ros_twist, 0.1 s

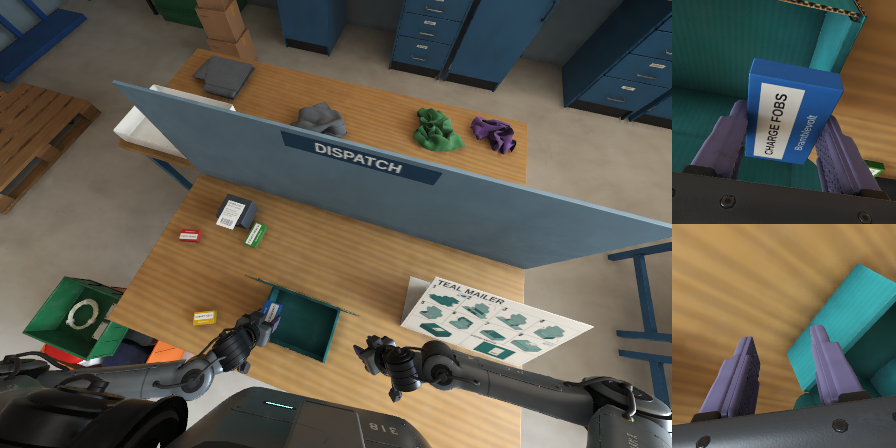R 130 -96 923, 5 33 -94, -60 77 24, 44. L 156 227 924, 34 -5 -94, 14 99 0, 56. Base. Head 10 69. Camera 215 10 1720, 36 6 -93, 18 -98 0

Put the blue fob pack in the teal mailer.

right_twist: {linear: {x: 0.000, y: 0.000, z: 0.000}, angular: {x: 0.00, y: 0.00, z: 0.00}}
right_gripper: {position: 0.044}
left_twist: {linear: {x: -0.028, y: -0.290, z: -0.002}, angular: {x: 0.00, y: 0.00, z: 0.00}}
left_gripper: {position: 0.046}
cmd_vel: {linear: {x: 0.000, y: 0.000}, angular: {z: 0.00}}
head: {pan: 0.00, tilt: 0.00}
